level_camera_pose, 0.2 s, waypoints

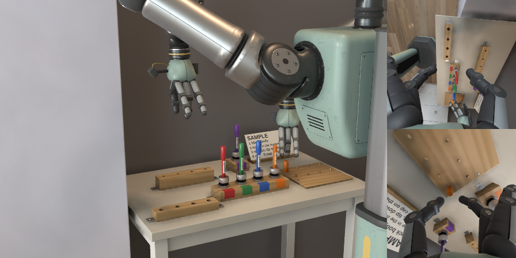R 313 561 1730, -1 100 -8, -10 -8 -99, 29, tips 0 -24 145, 23 100 132, 0 22 146, -23 100 131. L -40 348 1450, 1 100 -5, -41 5 91, 59, tips 0 39 144, 23 -103 129, 0 -38 147, -23 -102 129. Base. Camera 647, 0 27 96, 100 2 0
R578640682499600492490492401029t500500500i500500500m500500500r500500500 L490587612501600495459505591059t500500500i500500500m500500500r500500500 B500500500

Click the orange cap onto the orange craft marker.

R578643683499600492490492401029i500503497r500503497 L490587612501600495459505591060m500499500r500501500
